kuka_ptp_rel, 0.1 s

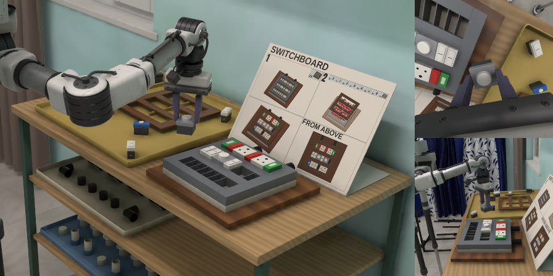R joints 93 86 -79 108 91 -102 -17, 608 -298 138, 0 1 -100, -53 85 1, 43. Torso joints 643. Base. Camera -545 -1455 818, 66 62 -41, 70 -71 5

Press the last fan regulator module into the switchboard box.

PTP_REL {A1 0.35, A2 -0.05, A3 0.11, A4 -2.20, A5 -0.49, A6 -0.15, A7 -6.61}
GRIP(33.3)
